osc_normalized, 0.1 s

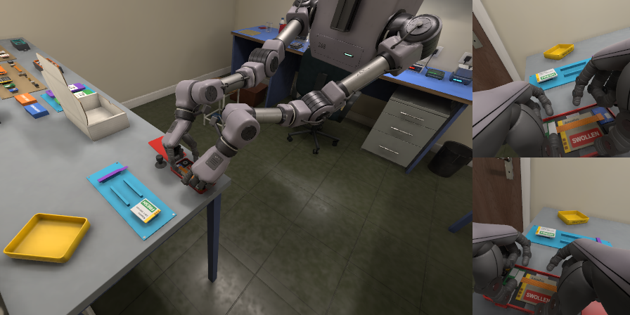R 729 26 35, -11 41 -91, 99 15 -6, 35, tips 15 12 124, 24 81 126, 5 43 74, -11 40 66, -27 38 60. L 723 86 18, 12 -34 -93, -93 -37 2, 17, tips 16 -25 108, 23 -69 109, 5 -44 74, -11 -40 66, -27 -38 60. Base. Camera 912 506 521, -47 -58 -67, -82 56 8

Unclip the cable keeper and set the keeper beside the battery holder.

[0.001, 0.000, -0.025, 0.000, 0.000, 0.014, 0.26, 0.000, 0.000, 0.000, 0.000, 0.000, 0.000, 0.000, 0.000, 0.000, 0.000, 0.000, 0.000, 0.000, 0.000, 0.000, -0.007, 0.003, -0.025, 0.000, 0.000, 0.014, 0.65, 0.000, 0.000, 0.000, 0.000, 0.000, 0.000, 0.000, 0.000, 0.000, 0.000, 0.000, 0.000, 0.000, 0.000, 0.000, 0.000, 0.000, 0.000]
